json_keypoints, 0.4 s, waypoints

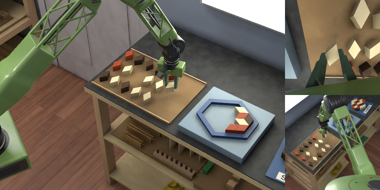R 862 20 62, 1 0 -100, -65 76 -1, 31. Base. Camera 121 -1264 1485, 30 64 -70, 89 -46 -4
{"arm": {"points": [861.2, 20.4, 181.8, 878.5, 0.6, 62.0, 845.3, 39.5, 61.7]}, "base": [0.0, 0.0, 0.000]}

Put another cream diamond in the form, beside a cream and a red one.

{"arm": {"points": [881.8, -31.8, 220.4, 891.1, -50.0, 100.3, 873.0, -12.7, 100.4]}, "base": [-0.1, 0.1, 0.000]}
